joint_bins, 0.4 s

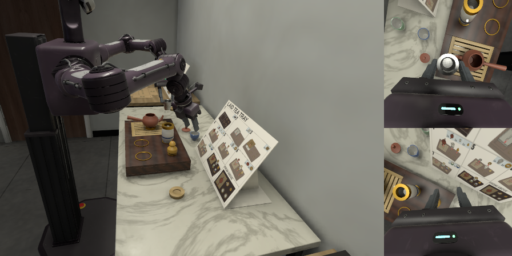R joints 109 68 -99 121 -70 1 -67, 492 -225 204, 36 21 -91, 51 -86 0, 44. L joints 104 54 -93 116 -71 16 -103, 450 115 204, 8 -37 -93, -99 -16 -2, 54. Torso joints 680. Base. Camera 238 -1038 596, 27 86 -43, 96 -27 7

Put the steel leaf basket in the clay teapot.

128 128 128 127 128 128 128 101 135 140 136 173 127 139 136 101 128 128 128 128
